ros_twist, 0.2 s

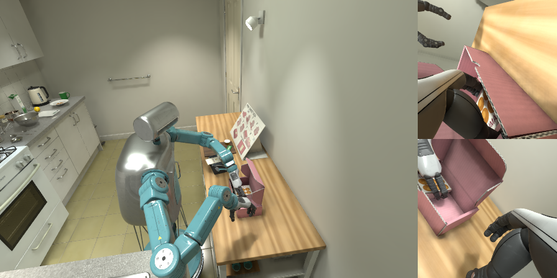R 440 -302 130, 0 0 -100, 97 25 0, 66, tips 15 6 124, 21 87 126, 4 87 125. L 510 -65 25, 43 -1 -90, 1 100 -1, 79, tips 15 -2 125, 21 -95 126, 4 -96 125. Base. Camera 268 -893 911, 7 85 -52, 99 -13 -6

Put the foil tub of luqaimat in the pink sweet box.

right_twist: {linear: {x: 0.000, y: 0.000, z: 0.000}, angular: {x: 0.00, y: 0.00, z: 0.00}}
right_gripper: {position: 0.066}
right_thumb: {thumb_x: 0.000, thumb_y: 0.000, thumb_z: 0.000}
right_index: {index_x: 0.000, index_y: 0.000, index_z: 0.000}
right_middle: {middle_x: 0.000, middle_y: 0.000, middle_z: 0.000}
left_twist: {linear: {x: 0.000, y: 0.000, z: 0.000}, angular: {x: 0.00, y: 0.00, z: 0.00}}
left_gripper: {position: 0.090}
left_thumb: {thumb_x: 0.000, thumb_y: 0.017, thumb_z: 0.000}
left_index: {index_x: 0.000, index_y: -0.022, index_z: 0.000}
left_middle: {middle_x: 0.000, middle_y: 0.000, middle_z: 0.000}
cmd_vel: {linear: {x: 0.000, y: 0.000}, angular: {z: 0.00}}
